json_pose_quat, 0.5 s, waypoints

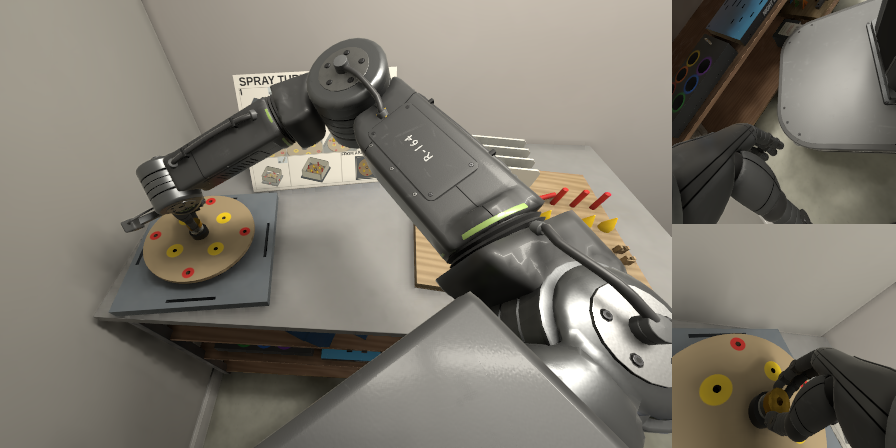R 584 32 924, -1 0 -100, 100 6 -1, 22, tips 13 22 104, 20 56 105, 5 57 105, -8 35 47, -18 34 43. L 110 258 432, -30 35 -89, -57 68 46, 81, tips 13 10 103, 18 -89 104, 3 -90 105, -11 -90 102, -24 -88 86. Base. Head -32 52. Camera 116 -39 1376, 52 -33 -79, -53 -85 0
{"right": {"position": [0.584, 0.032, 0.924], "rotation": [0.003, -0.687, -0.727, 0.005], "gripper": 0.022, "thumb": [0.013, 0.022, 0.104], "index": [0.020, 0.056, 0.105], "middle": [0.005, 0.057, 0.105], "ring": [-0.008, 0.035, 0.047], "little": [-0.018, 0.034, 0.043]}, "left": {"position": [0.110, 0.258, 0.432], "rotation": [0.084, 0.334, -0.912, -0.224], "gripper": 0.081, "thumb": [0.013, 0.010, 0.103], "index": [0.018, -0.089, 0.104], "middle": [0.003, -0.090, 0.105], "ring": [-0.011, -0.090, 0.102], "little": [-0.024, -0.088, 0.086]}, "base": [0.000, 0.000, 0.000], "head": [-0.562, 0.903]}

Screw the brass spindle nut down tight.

{"right": {"position": [0.585, 0.032, 0.925], "rotation": [-0.006, -0.959, -0.283, 0.001], "gripper": 0.007, "thumb": [0.014, 0.035, 0.101], "index": [0.019, 0.049, 0.104], "middle": [0.005, 0.050, 0.102], "little": [-0.018, 0.034, 0.044]}, "left": {"position": [0.110, 0.258, 0.431]}}
